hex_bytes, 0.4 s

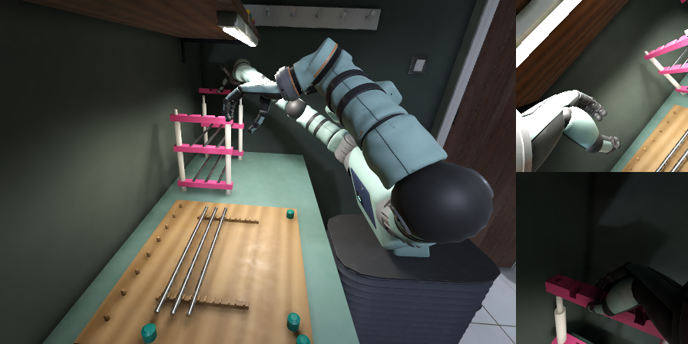R -185 147 1258, -67 72 19, 6 -20 98, 25, tips 13 23 106, 19 62 108, 2 60 109. L -33 126 525, -41 90 10, 88 43 -22, 40, tips 13 -11 105, 17 -64 105, 4 -65 106. Base. Camera 512, 2 42 91, 100 -4 0

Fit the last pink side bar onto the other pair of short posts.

7F97E880B7F87EE808DFA8008008008008008008008008008008008008008008007F1800800800800800800800800800800800800
